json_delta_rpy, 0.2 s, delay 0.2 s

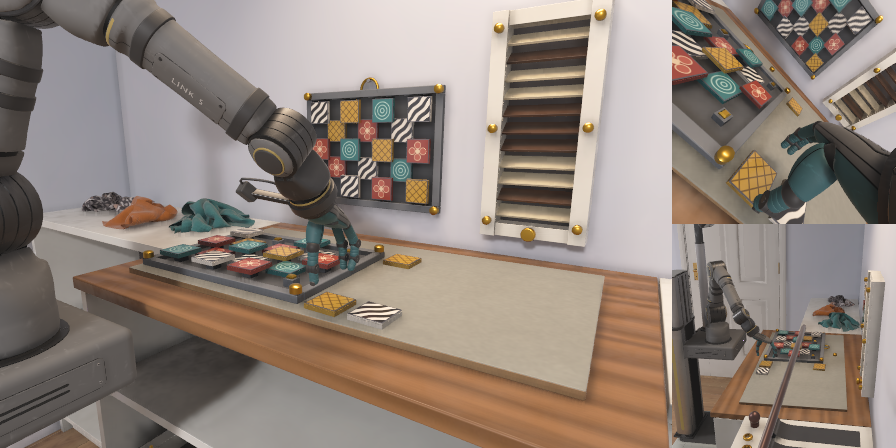R 386 -269 69, 1 0 -100, 100 -4 1, 66, tips 13 0 104, 18 79 105, 4 79 105. Base. Camera -126 -616 270, 82 54 -21, 55 -84 -1

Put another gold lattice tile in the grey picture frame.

{"arm": {"position": {"x": -0.4, "y": 0.2, "z": -7.1}}}
